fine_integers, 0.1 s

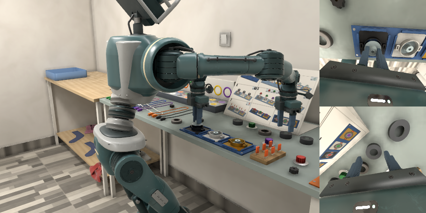R 579 -252 49, 1 0 -100, -24 -97 0, 62. L 296 -8 54, -1 0 -100, 1 -100 0, 21. Base. Camera -372 -1037 456, 41 87 -26, 90 -43 -3
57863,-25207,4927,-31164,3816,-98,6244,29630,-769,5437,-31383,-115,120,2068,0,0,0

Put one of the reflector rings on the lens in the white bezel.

57859,-25215,4922,-31164,3820,-96,6244,29675,-748,5088,-31376,-115,126,1487,-9,10,-4
